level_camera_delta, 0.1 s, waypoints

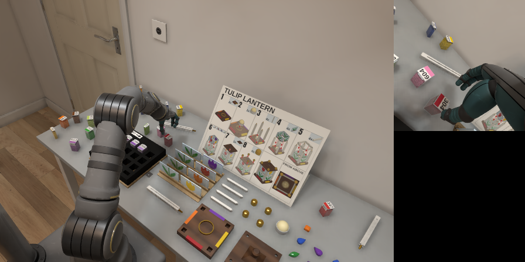R -84 734 863, 0 100 0, 61 0 80, 50, tips 13 8 104, 18 70 105, 4 71 105. Base. Camera 1627, 3 65 76, 100 -5 0

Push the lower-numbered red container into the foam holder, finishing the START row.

R500501501500500500499t500500500i500500500m500500500 B500500500
